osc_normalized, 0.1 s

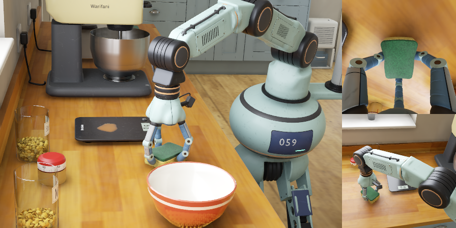R 449 -495 25, -1 0 -100, 98 18 -1, 64, tips 0 -39 147, 35 20 147, -34 20 147. Camera 1709 -706 590, -93 16 -34, 16 99 5

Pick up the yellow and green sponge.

[0.000, 0.000, 0.000, 0.000, 0.000, 0.000, 0.33, 0.000, -0.036, -0.005, 0.020, 0.014, -0.004, -0.020, 0.013, -0.004]
